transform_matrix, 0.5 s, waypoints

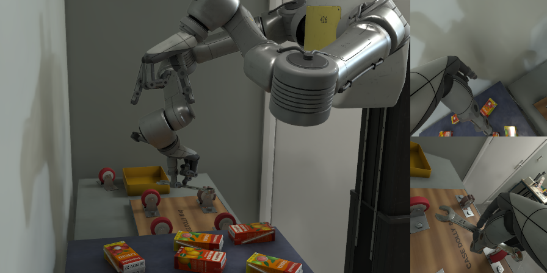R 464 -124 944, -5 -5 -100, -77 -63 7, 3, tips 18 38 122, 19 65 123, 7 49 68, -11 46 60. L 557 177 1252, 0 0 -100, -100 0 0, 73, tips 9 10 133, 16 -110 135, 7 -47 80, -11 -43 72. Base. Camera 688 1297 1445, -19 -95 -24, -98 19 2
right matrix: 0.633 -0.772 -0.053 0.464 -0.774 -0.631 -0.053 -0.124 0.007 0.075 -0.997 0.944; gripper: 0.003; thumb: 0.018 0.038 0.122; index: 0.019 0.065 0.123; middle: 0.007 0.049 0.068; ring: -0.011 0.046 0.060
left matrix: 0.000 -1.000 -0.002 0.557 -1.000 0.000 0.000 0.177 0.000 0.002 -1.000 1.252; gripper: 0.073; thumb: 0.009 0.010 0.133; index: 0.016 -0.110 0.135; middle: 0.007 -0.047 0.080; ring: -0.011 -0.043 0.072
base: 0.000 0.000 0.000

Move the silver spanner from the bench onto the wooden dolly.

right matrix: 0.921 -0.389 -0.020 0.440 -0.389 -0.918 -0.081 -0.107 0.013 0.082 -0.997 0.910; gripper: 0.000; thumb: 0.016 0.043 0.120; index: 0.019 0.058 0.120; middle: 0.007 0.049 0.069
left matrix: 0.000 -1.000 -0.001 0.557 -1.000 0.000 0.000 0.177 0.000 0.001 -1.000 1.252; index: 0.017 -0.112 0.135; middle: 0.007 -0.047 0.081
